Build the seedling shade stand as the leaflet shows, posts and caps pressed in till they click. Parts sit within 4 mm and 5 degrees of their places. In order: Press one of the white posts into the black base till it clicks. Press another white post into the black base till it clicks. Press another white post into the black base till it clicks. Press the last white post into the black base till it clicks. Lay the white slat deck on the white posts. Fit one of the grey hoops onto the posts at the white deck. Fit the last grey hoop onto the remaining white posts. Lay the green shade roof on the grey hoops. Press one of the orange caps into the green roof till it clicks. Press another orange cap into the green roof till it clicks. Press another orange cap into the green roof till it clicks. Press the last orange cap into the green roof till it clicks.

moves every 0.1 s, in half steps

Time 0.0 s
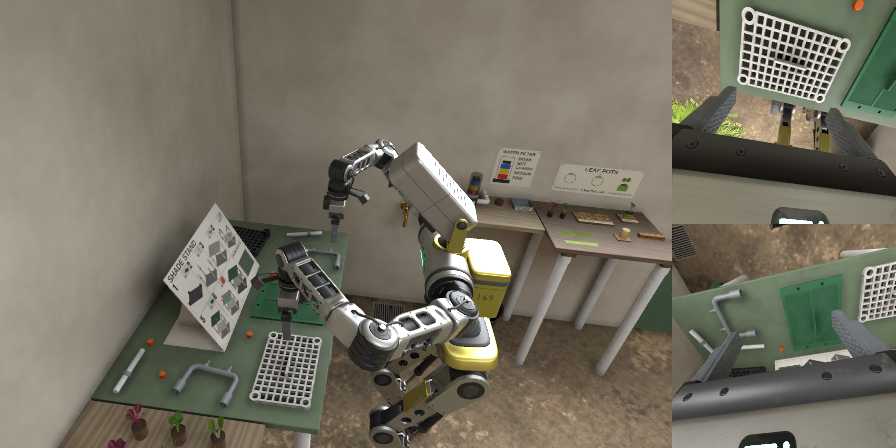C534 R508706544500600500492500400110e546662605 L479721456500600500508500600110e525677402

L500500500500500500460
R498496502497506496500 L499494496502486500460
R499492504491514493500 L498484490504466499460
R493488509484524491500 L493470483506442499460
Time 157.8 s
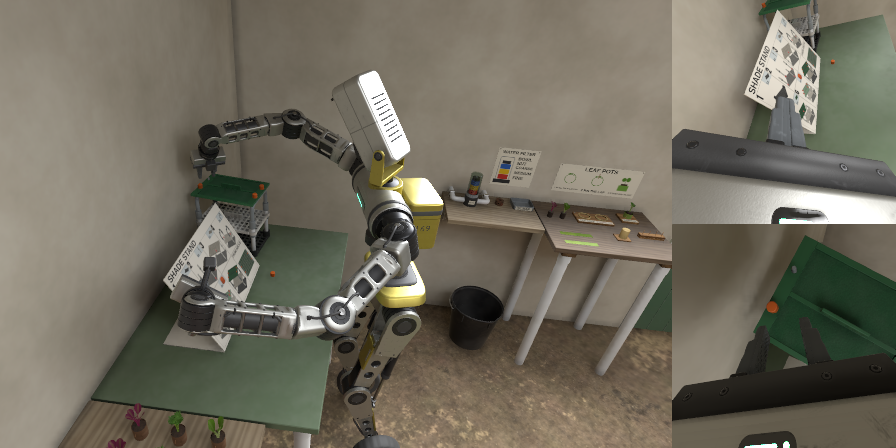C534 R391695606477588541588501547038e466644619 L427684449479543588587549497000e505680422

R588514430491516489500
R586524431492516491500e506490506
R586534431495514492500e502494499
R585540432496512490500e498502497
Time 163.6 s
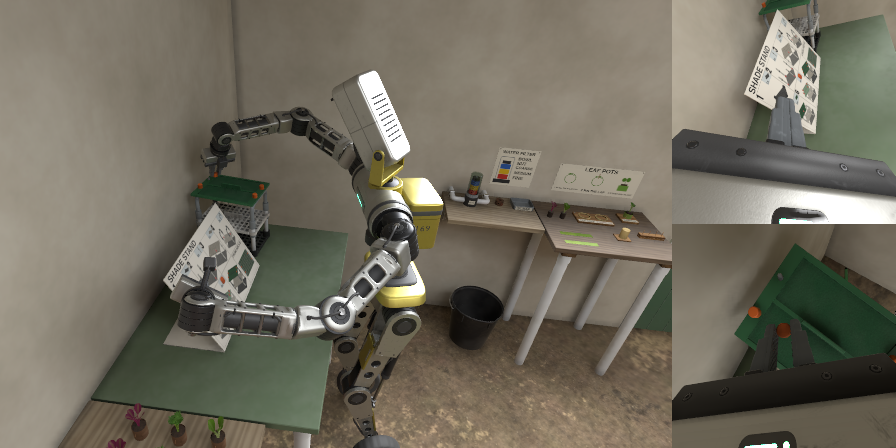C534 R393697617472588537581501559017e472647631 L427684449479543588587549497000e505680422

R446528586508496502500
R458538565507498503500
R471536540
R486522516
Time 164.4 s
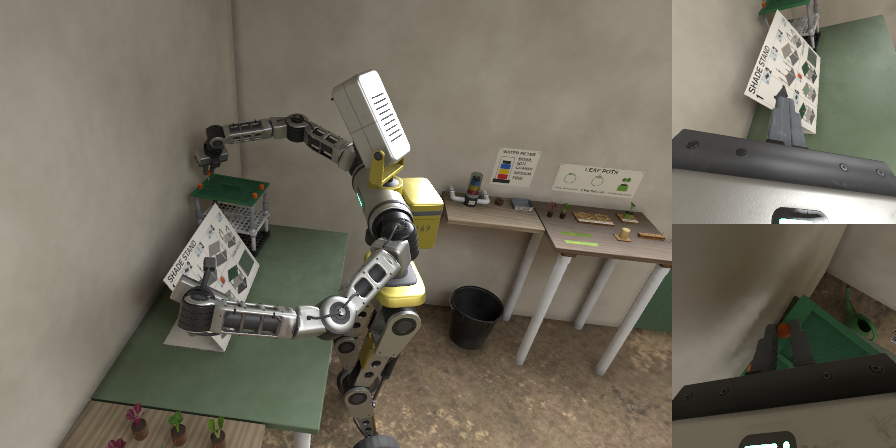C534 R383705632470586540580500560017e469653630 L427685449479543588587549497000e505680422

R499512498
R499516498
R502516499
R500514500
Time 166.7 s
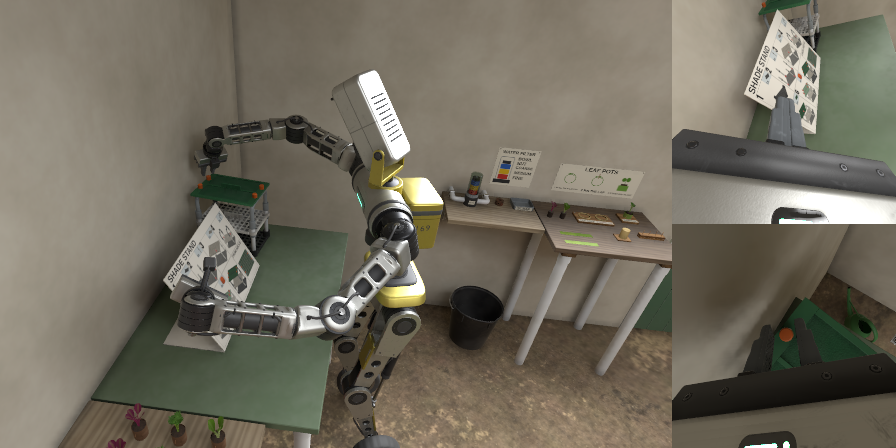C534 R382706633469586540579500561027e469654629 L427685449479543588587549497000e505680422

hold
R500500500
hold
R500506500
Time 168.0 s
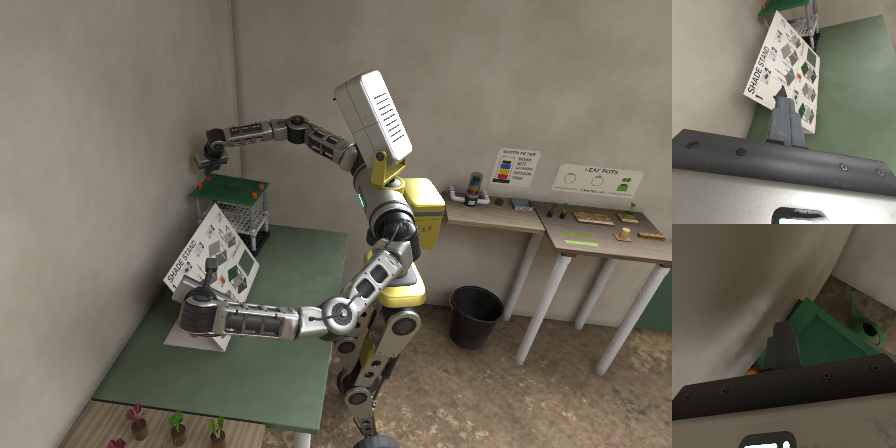C534 R382707633466585541579502561000e469655630 L428684449479543588587549497000e505680422

R500524504498500497500
R499510503499500498500
R500496500500500500533 L497500502500500500533
R500478496
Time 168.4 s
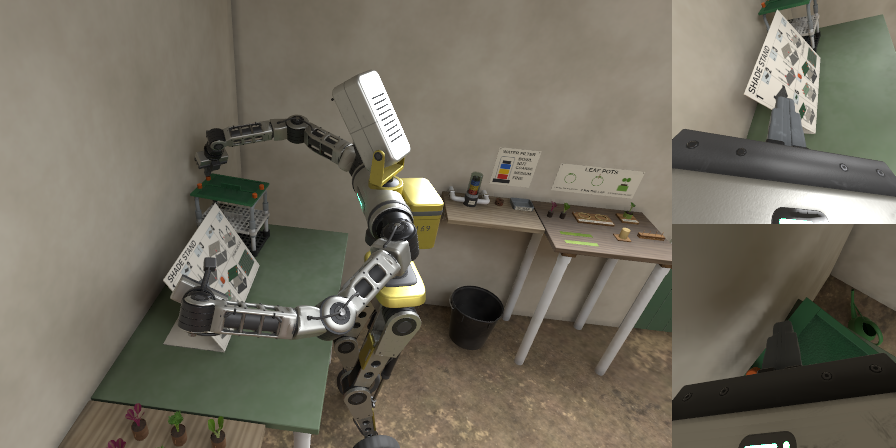C534 R382707633466585541579502561012e470654630 L427685449479543588587549497000e505681422

R502462485497498502500
R504460455493494507500e507476503
R504470429492492510500e510474501 L500500500
R503478415494494509500
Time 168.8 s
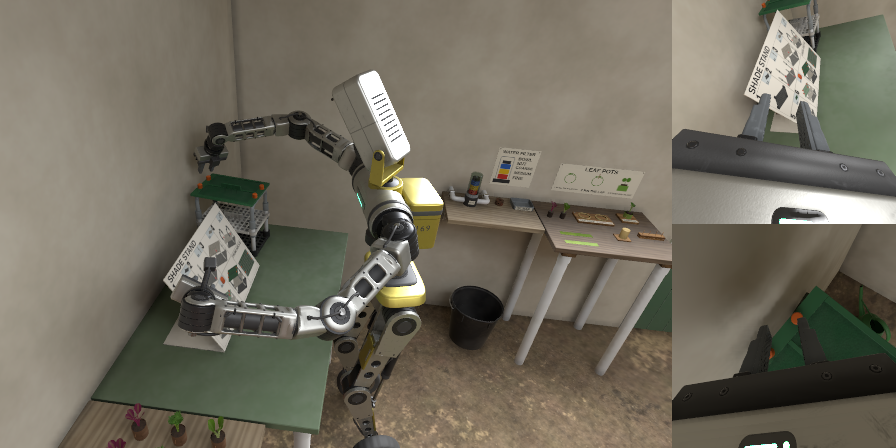C534 R382700624461585536577508563033e471650631 L427684449479543588587549497033e505681422

R501482412495496503500
R497476417501502497500
R494472423506506491500
R494474438509508492500
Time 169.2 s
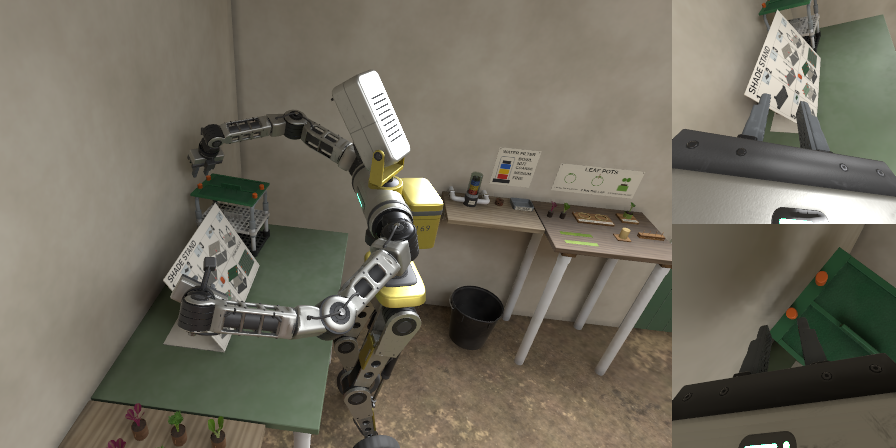C534 R382694607462585537577507563033e466647621 L427684449479543588587549497033e505680422

R495482456507506493500
R498490478
hold
hold
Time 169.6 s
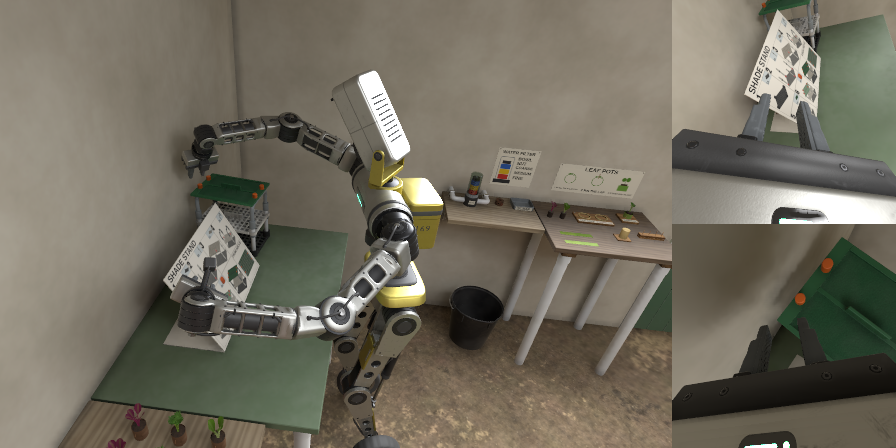C534 R381692600466585540579503561033e463646613 L427685449479543588587549497033e505681422

hold
hold
hold
hold
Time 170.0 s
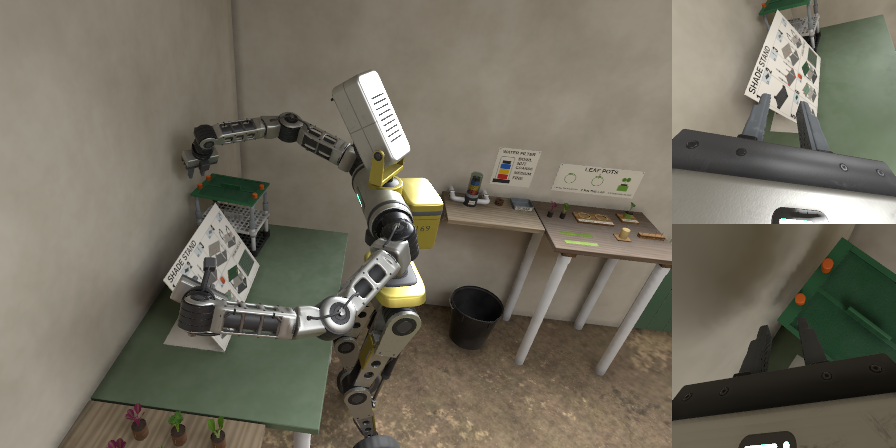C534 R381692600466585540579503561033e464646613 L427685449479543588587549497033e505681422

hold
hold
hold
hold
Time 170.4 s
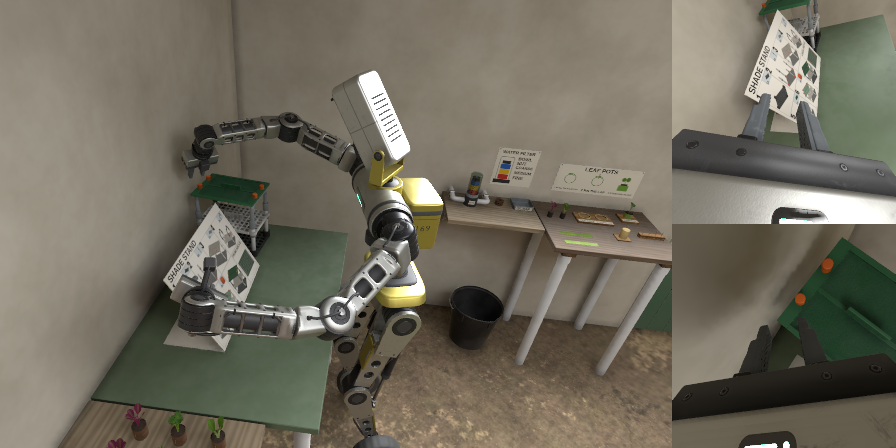C534 R381692601466585540579503561033e464646613 L427685449479543588587549497033e505681422

done
